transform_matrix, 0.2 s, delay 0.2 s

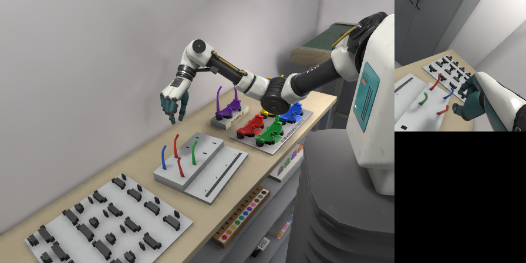R 538 -252 203, 8 23 -97, 36 90 24, 13, tips 15 27 124, 15 66 125, 6 43 75, -10 40 66, -22 39 59. Base. Camera 261 513 697, 22 -80 -56, -97 -21 -9
matrix: -0.929 0.360 0.085 0.538 0.370 0.901 0.225 -0.252 0.005 0.241 -0.971 0.203; gripper: 0.013; thumb: 0.015 0.027 0.124; index: 0.015 0.066 0.125; middle: 0.006 0.043 0.075; ring: -0.010 0.040 0.066; little: -0.022 0.039 0.059
base: 0.000 0.000 0.000

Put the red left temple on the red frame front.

matrix: -0.929 0.360 0.086 0.538 0.370 0.901 0.226 -0.252 0.004 0.241 -0.970 0.190; middle: 0.007 0.043 0.075; ring: -0.010 0.040 0.065; little: -0.021 0.039 0.059
